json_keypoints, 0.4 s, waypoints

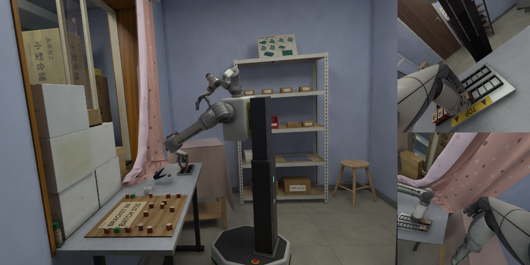R 407 -242 483, 0 0 -100, 100 0 0, 104, tips 9 -10 133, 25 112 135, 7 113 135, -11 113 131. L 524 -37 42, 0 0 -100, 94 34 0, 9, tips 16 -34 134, 16 -69 135, 7 -48 68, -11 -47 60. Base. Camera -474 1725 598, 43 -89 -14, -90 -42 -7
{"right": {"points": [407.1, -242.3, 603.1, 345.0, -242.3, 483.2, 468.7, -242.3, 482.9], "thumb": [8.8, -10.0, 133.1], "index": [24.9, 112.3, 134.9], "middle": [6.5, 112.7, 135.3], "ring": [-11.4, 113.1, 131.3]}, "left": {"points": [524.7, -37.0, 162.1, 537.6, -31.8, 42.0, 510.7, -41.4, 42.1], "thumb": [15.8, -33.8, 134.0], "index": [16.4, -68.8, 135.0], "middle": [7.1, -48.4, 67.6], "ring": [-10.7, -47.0, 60.2]}, "base": [0.0, 0.0, 0.000]}

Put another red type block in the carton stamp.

{"right": {"points": [406.9, -242.2, 603.1, 344.9, -242.3, 483.2, 468.6, -242.3, 483.1], "thumb": [8.8, -9.9, 133.1]}, "left": {"points": [524.9, -36.9, 161.9, 541.4, -30.7, 42.0, 508.4, -42.5, 41.9], "thumb": [14.5, -29.2, 134.1], "index": [16.3, -73.0, 135.2], "ring": [-10.7, -47.1, 60.2]}, "base": [-0.1, -0.2, 0.000]}
